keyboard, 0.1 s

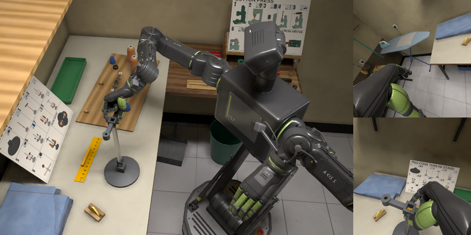R -216 953 818, -12 86 -50, -98 -3 19, 12, tips 16 29 124, 16 66 125, 7 45 63, -10 43 56, -22 42 51. L 219 864 457, 0 100 1, 80 0 60, 96, tips 15 12 123, 21 -106 124, 4 -106 125, -13 -107 122, -28 -104 102. Base. Camera 1311, 2 75 66, 100 -2 0

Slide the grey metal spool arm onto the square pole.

R> d1 f2 x12
